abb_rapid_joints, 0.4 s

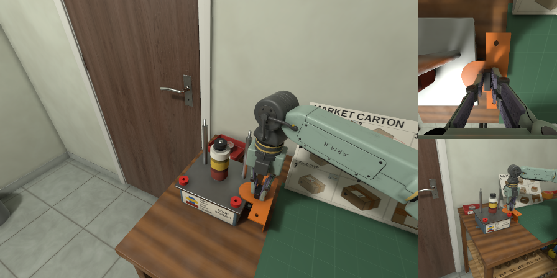R joints 56 103 -76 118 -72 96 71, 635 40 108, 0 0 -100, -10 -99 0, 13. Torso joints 618. Base. Head 22 35. Camera 238 33 544, 76 30 -58, 37 -93 0
MoveAbsJ [55.5,103.0,-76.1,117.6,-72.0,95.9,70.6], vmax, fine, tool0;
g_MoveTo 13.5;
Set_torso [618.0];
Set_base [0.0,0.0,0.0];
Set_head [21.7,35.4];

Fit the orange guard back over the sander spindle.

MoveAbsJ [55.1,104.3,-72.7,115.6,-69.4,98.8,63.8], vmax, fine, tool0;
g_MoveTo 0.0;
Set_base [-0.1,0.0,0.0];
Set_head [21.6,35.4];
